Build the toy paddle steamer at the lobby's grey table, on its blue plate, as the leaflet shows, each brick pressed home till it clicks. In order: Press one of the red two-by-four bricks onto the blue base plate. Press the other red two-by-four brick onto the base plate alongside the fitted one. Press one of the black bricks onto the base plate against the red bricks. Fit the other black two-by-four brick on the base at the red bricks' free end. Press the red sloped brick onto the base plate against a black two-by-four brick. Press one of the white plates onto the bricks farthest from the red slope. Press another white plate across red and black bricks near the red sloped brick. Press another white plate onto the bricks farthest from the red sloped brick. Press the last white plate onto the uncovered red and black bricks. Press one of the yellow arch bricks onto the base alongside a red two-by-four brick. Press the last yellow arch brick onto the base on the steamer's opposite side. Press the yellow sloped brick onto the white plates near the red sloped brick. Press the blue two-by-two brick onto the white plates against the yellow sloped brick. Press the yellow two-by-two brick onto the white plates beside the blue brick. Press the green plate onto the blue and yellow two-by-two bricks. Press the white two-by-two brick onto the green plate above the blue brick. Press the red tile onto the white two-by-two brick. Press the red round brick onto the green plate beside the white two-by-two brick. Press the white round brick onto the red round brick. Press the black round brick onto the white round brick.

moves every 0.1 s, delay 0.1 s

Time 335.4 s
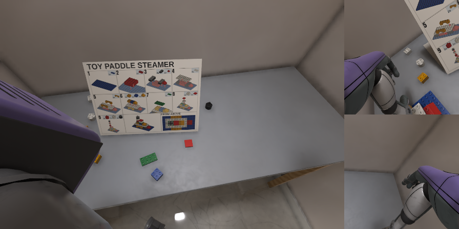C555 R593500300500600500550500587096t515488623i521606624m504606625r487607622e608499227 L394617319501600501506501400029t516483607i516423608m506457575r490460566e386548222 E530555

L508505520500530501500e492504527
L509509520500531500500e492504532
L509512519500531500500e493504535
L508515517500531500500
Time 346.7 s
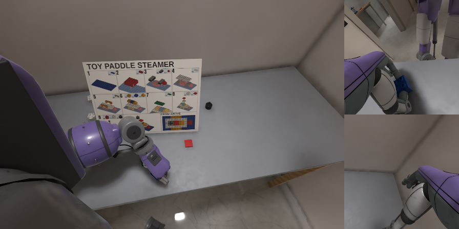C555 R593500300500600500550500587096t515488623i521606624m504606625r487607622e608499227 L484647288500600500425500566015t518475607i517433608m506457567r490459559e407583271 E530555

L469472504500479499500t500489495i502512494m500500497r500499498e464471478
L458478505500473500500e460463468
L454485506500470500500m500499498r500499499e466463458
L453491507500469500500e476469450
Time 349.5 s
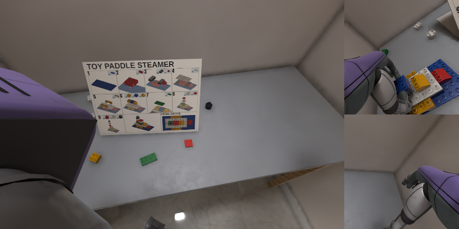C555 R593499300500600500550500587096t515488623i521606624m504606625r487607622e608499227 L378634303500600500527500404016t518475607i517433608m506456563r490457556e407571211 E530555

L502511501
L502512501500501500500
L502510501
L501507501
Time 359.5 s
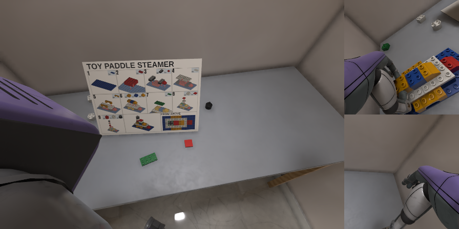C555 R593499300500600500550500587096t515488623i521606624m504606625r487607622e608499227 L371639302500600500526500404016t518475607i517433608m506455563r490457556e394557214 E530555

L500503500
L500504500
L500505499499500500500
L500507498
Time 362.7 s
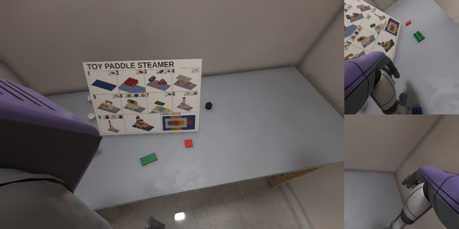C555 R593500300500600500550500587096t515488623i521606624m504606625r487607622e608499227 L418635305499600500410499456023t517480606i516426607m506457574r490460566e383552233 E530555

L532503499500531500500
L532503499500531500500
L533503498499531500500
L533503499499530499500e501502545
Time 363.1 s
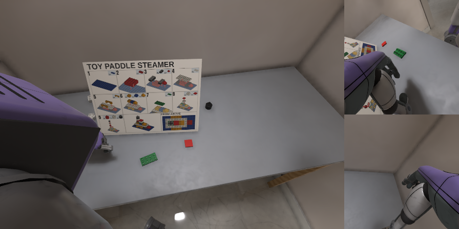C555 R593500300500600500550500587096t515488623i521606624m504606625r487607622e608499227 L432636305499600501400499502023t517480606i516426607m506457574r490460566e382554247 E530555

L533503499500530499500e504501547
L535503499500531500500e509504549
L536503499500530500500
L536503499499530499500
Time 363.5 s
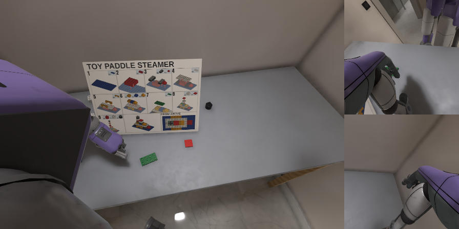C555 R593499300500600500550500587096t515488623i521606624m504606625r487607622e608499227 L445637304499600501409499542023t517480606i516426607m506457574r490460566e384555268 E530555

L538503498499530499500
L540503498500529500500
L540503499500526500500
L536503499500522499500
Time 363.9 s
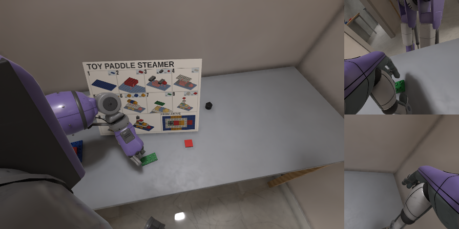C555 R593499300500600500550500587096t515488623i521606624m504606625r487607622e608499227 L464639303499600500441499581023t517480606i516426607m506457574r490460566e395566283 E530555

L529502500500516499500
L521501500500510500500
L511500500500505500500
hold
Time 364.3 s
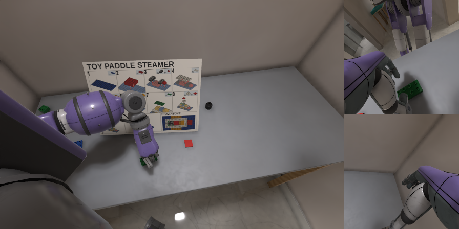C555 R593499300500600500550500587096t515488623i521606624m504606625r487607622e608499227 L474640303500600500459500591023t517480606i516426607m506457574r490460566e408575289 E530555

hold
hold
L500514499t501495500i501505500
L500526499
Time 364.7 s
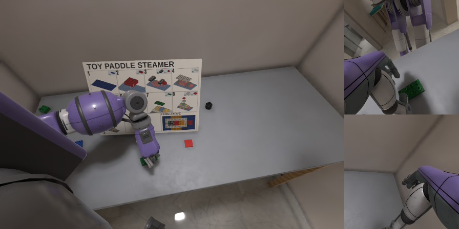C555 R593499300500600500550500587096t515488623i521606624m504606625r487607622e608499227 L475640303500600500460500592023t517480606i516426607m506457574r490460566e409576289 E530555

L500523499i500505500
L500513500t500498500i500505500
Li501505500
Lt500498500i501505500
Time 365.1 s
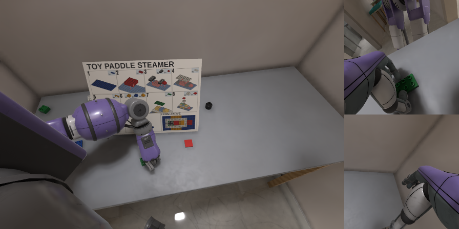C555 R593499300500600500550500587096t515488623i521606624m504606625r487607622e608499227 L475649303500600500460500592015t517475606i517433608m506457574r490460566e412579288 E530555

Lt500497500i500505500
Lt500496500i500505500
L500501500t500496500i500505500
Lt500496500i500505500
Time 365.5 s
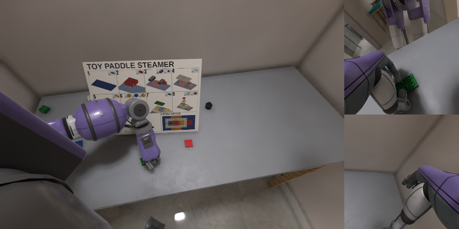C555 R593499300500600500550500587096t515488623i521606624m504606625r487607622e608499227 L475649303500600500460500592009t517472606i518438608m506457574r490460566e412579288 E530555

Lt500500499i500501499
Lt501497498i501503498m500500498r500500498
Lm500500497r500500497
Lt501496498i501505498m500500497
Lm500500497r500500497
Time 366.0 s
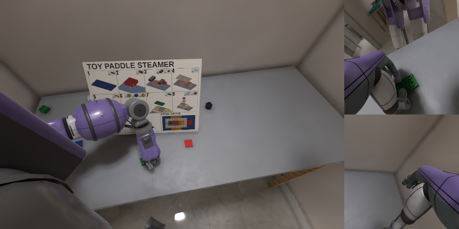C555 R593500300500600500550500587096t515488623i521606624m504606625r487607622e608499227 L475649303500600500460500592008t517471606i518439608m507457573r490460565e412579288 E530555

hold
Lt500497498m500500497r500500497
hold
L500499500m500500497r500499497
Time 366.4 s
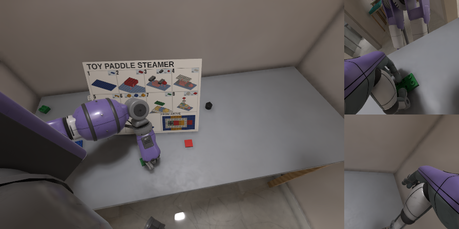C555 R593500300500600500550500587096t515488623i521606624m504606625r487607622e608499227 L475649303500600500460500592007t518470607i518438608m507457568r490460560e412579288 E530555

L499490500500498500500
L496480500500494500500
L486475500500486500500m500499498r500499499
L475474500500478500500
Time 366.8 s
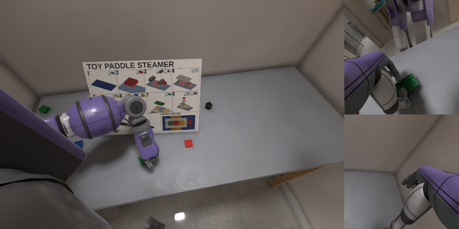C555 R593500300500600500550500587096t515488623i521606624m504606625r487607622e608499227 L474643303500600500454500589007t518470607i518438608m507457566r490459558e409577288 E530555

L467479499500473499500e457464480
L463484500500471499500e458459476
L464489500499471500500e465461474
L466493500500471500500e474477461
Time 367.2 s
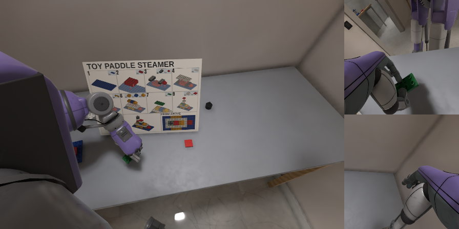C555 R593499300500600500550500587096t515488623i521606624m504606625r487607622e608499227 L459634303500600500422500563008t518470607i518438608m507456564r490458557e391562280 E530555

L466496499500470500500e482491449
L463497499500469500500
L465497500500469500500
L466498499500469501500
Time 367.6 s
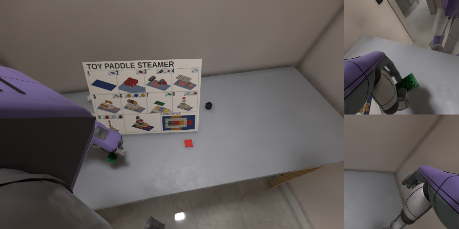C555 R593499300500600500550500587096t515488623i521606624m504606625r487607622e608499227 L444632303501600500402501522008t518470607i518438608m507456564r490458557e383555260 E530555

L467498499500470501500
L467499500500469501500
L467499500500469500500
L469498499500470500500
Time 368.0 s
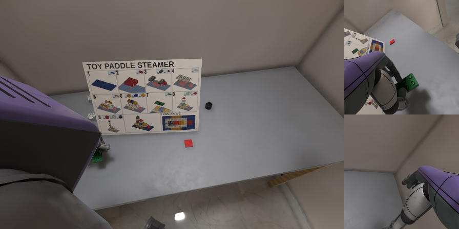C555 R593500300500600500550500587096t515488623i521606624m504606625r487607622e608499227 L430631303500600500403500475008t518470607i518438608m507456564r490458557e383553239 E530555

L469498499500470500500
L469498500500470500500
L467498500500469501500
L467498500500469501500
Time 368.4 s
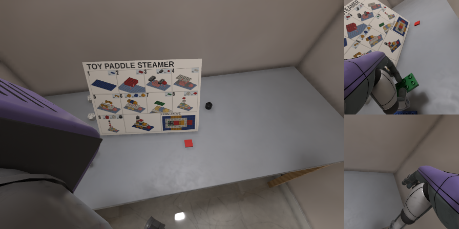C555 R593499300500600500550500587096t515488623i521606624m504606625r487607622e608499227 L416630303501600500424501435008t518470607i518438608m507456564r490458557e387552224 E530555

L467498500500469500500
L466498499500469500500t499498498
L464497499500470500500
L463497500500469500500
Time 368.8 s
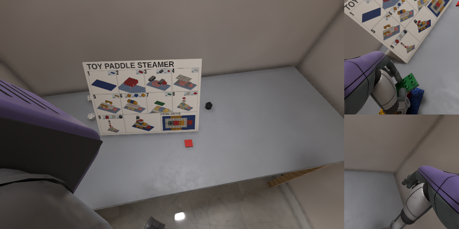C555 R593499300500600500550500587096t515488623i521606624m504606625r487607622e608499227 L401629302501600500462500408008t518470607i518438608m507456564r490458557e391552214 E530555

L461498500500469501500
L460499500500470501500
L461502499500473500500
L464505500500476500500
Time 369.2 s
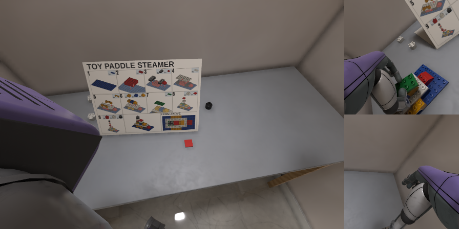C555 R593499300500600500550500587096t515488623i521606624m504606625r487607622e608499227 L384629302500600500506500400008t518470607i518438608m507456564r490458557e397557209 E530555

L475510500500484501500
L487514500500490501500
L496510500
hold
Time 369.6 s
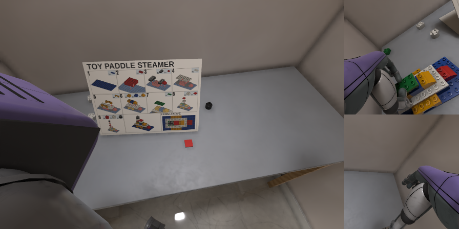C555 R593499300500600500550500587096t515488623i521606624m504606625r487607622e608499227 L375632302500600500527500404008t518470607i518438608m507456564r490458557e402564210 E530555

L500501500
hold
hold
L501501501501501500500
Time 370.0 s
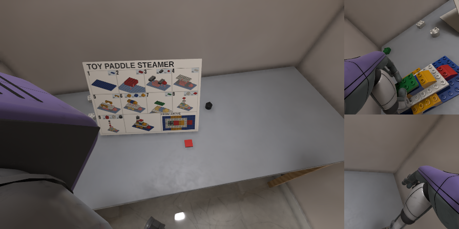C555 R593499300500600500550500587096t515488623i521606624m504606625r487607622e608499227 L375633302500600500528500404008t518470607i518438608m507456564r490458557e402565210 E530555

L501503502502503500500
L501504501
L500502500501501500500
L500501501
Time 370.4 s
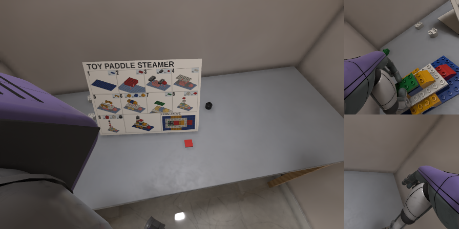C555 R593499300500600500550500587096t515488623i521606624m504606625r487607622e608499227 L375635303500600502525502403008t518470607i518438608m507456564r490458557e402564211 E530555

L500502500
L500502500
L500502500
L500504500
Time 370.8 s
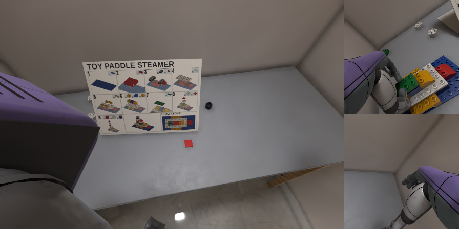C555 R593499300500600500550500587096t515488623i521606624m504606625r487607622e608499227 L375635303500600503525502403008t518470607i518438608m507456564r490458557e402565211 E530555

L500506500
L500508499499500500500
L500511499
L500514498498500499500
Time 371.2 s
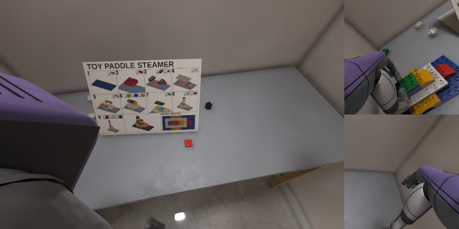C555 R593500300500600500550500587096t515488623i521606624m504606625r487607622e607499227 L375636303500600503525503403008t518470606i518438607m507456564r490458557e401565211 E530555

L500516498
L500514498
hold
hold
L500506499t500499500i500504500
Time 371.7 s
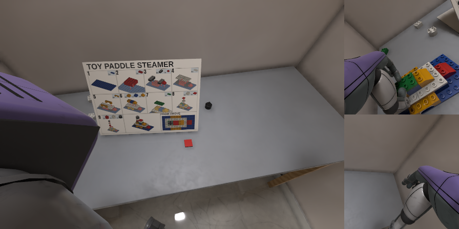C555 R593500300500600500550500587096t515488623i521606624m504606625r487607622e607499227 L375637303500600502525502403008t518470605i518437607m507456564r490458557e401565212 E530555

L500500500t500499500i500501500
L500499500t500501500i500499500
L500498500t500502499i500498499
L500491500t500503500i500497500
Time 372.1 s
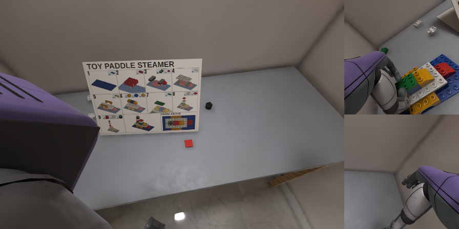C555 R593499300500600500550500587096t515488623i521606624m504606625r487607622e608499227 L375636303501600501525501403009t518470606i518437607m507456564r490458557e401565211 E530555

L500485500t499506500i499494500m500501503r500501503
L500484500t498511502i498489501m500500506r500501505
L500486500i498489501m500501507r500501506
L500492500t498507501m500500506r500501505
